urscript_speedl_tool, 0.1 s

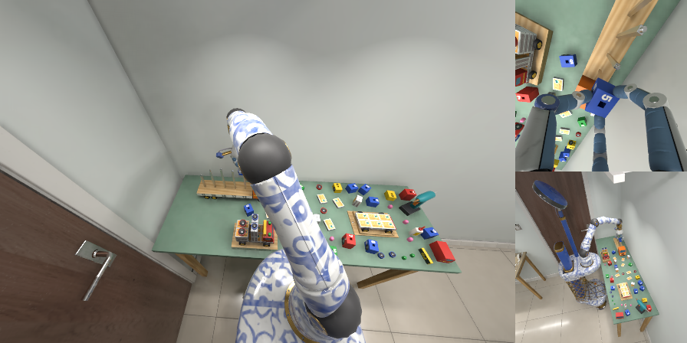R -65 574 531, 2 100 4, 10 -4 99, 39, tips 0 -23 144, 27 13 146, -27 13 146. Base. Camera 800, 0 75 66, 100 0 0

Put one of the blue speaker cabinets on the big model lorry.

speedl(in_tool([0.000, -0.001, 0.014, 0.00, 0.00, 0.00]), a=5)
rq_move(211)
set_thumb([0.000, 0.000, 0.000])
set_index([0.000, 0.000, 0.000])
set_middle([0.000, 0.000, 0.000])
set_base([0.000, 0.000, 0.00])
